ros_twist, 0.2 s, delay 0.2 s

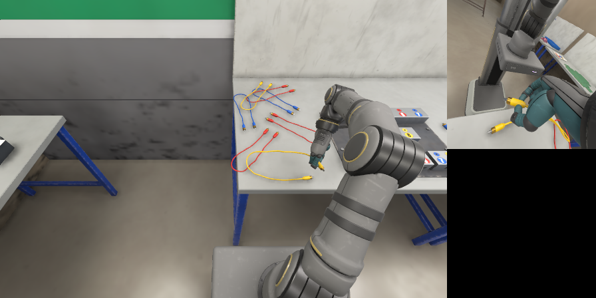R 400 -143 112, -15 -15 -98, -73 69 1, 3, tips 14 26 90, 15 47 92, 5 37 53. Base. Head 0 50. Camera 17 158 651, 64 0 -77, 0 -100 0

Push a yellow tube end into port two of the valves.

twist: {linear: {x: 0.056, y: -0.129, z: 0.015}, angular: {x: 0.36, y: -0.57, z: -0.76}}
gripper: {position: 0.000}
thumb: {thumb_x: 0.000, thumb_y: 0.000, thumb_z: 0.000}
index: {index_x: 0.000, index_y: 0.000, index_z: 0.000}
middle: {middle_x: 0.000, middle_y: 0.000, middle_z: 0.000}
cmd_vel: {linear: {x: 0.000, y: 0.000}, angular: {z: 0.00}}
head: {pan: 0.00, tilt: 0.00}
